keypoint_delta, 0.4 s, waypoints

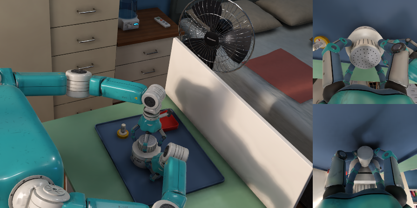R 132 1171 1093, -23 86 46, -91 -36 22, 32, tips 0 -23 123, 25 0 123, 0 22 122, -22 0 122. L 95 1099 1167, 0 100 0, 99 0 -17, 80, tips 0 47 123, 47 0 123, 0 -47 123, -47 0 123. Base. Camera 2002, 7 62 78, 99 -12 0

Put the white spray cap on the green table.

R500501501489496501516507495t500522489i471500484m500473484r527500484 L501499499460500431541501571t500501500i500500500m500499500r500500500 B500500500
